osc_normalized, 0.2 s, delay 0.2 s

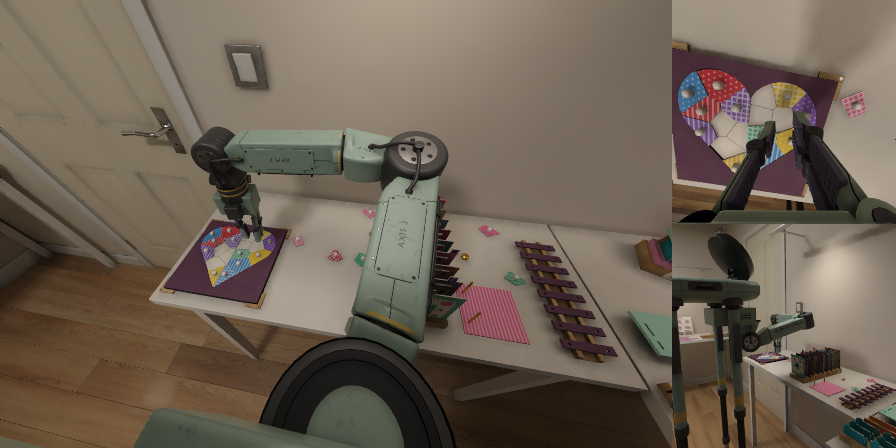R 583 309 68, 1 1 -100, 19 -98 -1, 21. Base. Head 10 48. Camera 234 14 538, 66 12 -74, 17 -98 0

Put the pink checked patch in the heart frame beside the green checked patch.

[0.083, -0.225, -0.005, 0.003, 0.004, -0.051, 0.64, 0.000, 0.000, 0.000, 0.000, 0.000]
